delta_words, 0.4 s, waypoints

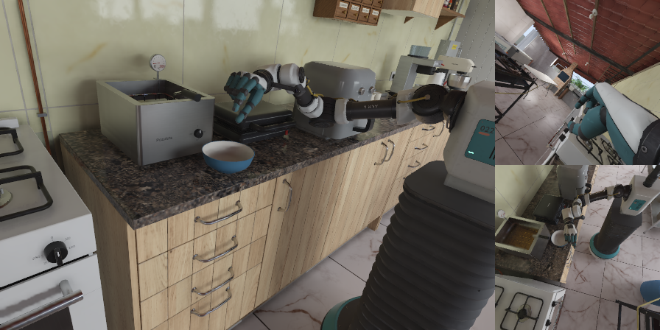R 0 190 675, -36 66 -66, -21 -74 -64, 18, tips 15 24 124, 15 70 125, 6 44 74, -10 40 66, -21 39 60. Camera 577, 5 43 90, 99 -11 0

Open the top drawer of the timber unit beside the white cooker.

R left 39 down 89 near 63 tipnear 20 cw 15 tipleft 15 open 1t500500500i500500500m500500500r500500500l500500500
